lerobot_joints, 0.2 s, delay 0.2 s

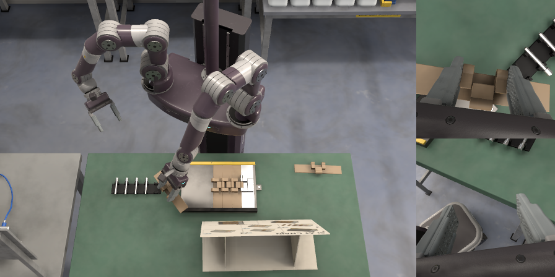R joints 65 -8 85 75 -138 -69 -156, 269 -308 116, 37 67 -64, 88 -48 0, 77. L joints -19 -8 74 87 112 5 60, 431 38 94, 43 -24 -87, -49 -87 0, 57. Torso joints 750. Base. Camera 1042 543 1775, -46 -24 -86, -43 90 -2
{"right_j1.pos": 64.9, "right_j2.pos": -8.4, "right_j3.pos": 85.2, "right_j4.pos": 75.5, "right_j5.pos": -138.3, "right_j6.pos": -69.0, "right_j7.pos": -156.5, "right_grip.pos": 82, "left_j1.pos": -19.4, "left_j2.pos": -8.0, "left_j3.pos": 73.8, "left_j4.pos": 86.9, "left_j5.pos": 111.6, "left_j6.pos": 5.0, "left_j7.pos": 59.8, "left_grip.pos": 60, "t1.pos": 750.0, "forward.pos": 0.0, "left.pos": 0.0, "turn_left.pos": 0.0}

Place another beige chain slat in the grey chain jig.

{"right_j1.pos": 64.9, "right_j2.pos": -8.5, "right_j3.pos": 86.7, "right_j4.pos": 74.2, "right_j5.pos": -138.2, "right_j6.pos": -68.9, "right_j7.pos": -156.5, "right_grip.pos": 82, "left_j1.pos": -4.3, "left_j2.pos": -18.4, "left_j3.pos": 82.3, "left_j4.pos": 96.5, "left_j5.pos": 109.0, "left_j6.pos": 23.3, "left_j7.pos": 34.0, "left_grip.pos": 48, "t1.pos": 754.1, "forward.pos": 0.1, "left.pos": -0.1, "turn_left.pos": 0.0}
